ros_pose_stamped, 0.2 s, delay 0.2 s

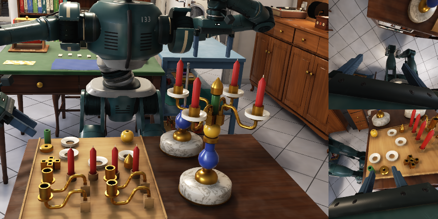R 497 -310 84, -6 77 -64, 100 9 1, 47. L 260 282 253, 0 0 -100, 0 -100 0, 110. Base. Camera 1524 -162 543, -91 21 -36, 19 98 7
right_pose: {position: {x: 0.4968, y: -0.3100, z: 0.0841}, orientation: {x: -0.610, y: -0.668, z: -0.291, w: 0.311}}
right_gripper: {position: 0.0471}
left_pose: {position: {x: 0.2595, y: 0.2821, z: 0.2525}, orientation: {x: 1.000, y: 0.000, z: 0.000, w: 0.000}}
left_gripper: {position: 0.1100}
base: {forward: 0.0000, left: 0.0000, turn_left: 0.000}

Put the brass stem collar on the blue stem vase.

right_pose: {position: {x: 0.4953, y: -0.2874, z: 0.0440}, orientation: {x: -0.610, y: -0.668, z: -0.290, w: 0.312}}
left_pose: {position: {x: 0.2594, y: 0.2821, z: 0.2522}, orientation: {x: 1.000, y: 0.000, z: 0.000, w: 0.000}}
base: {forward: 0.0000, left: -0.0001, turn_left: 0.000}
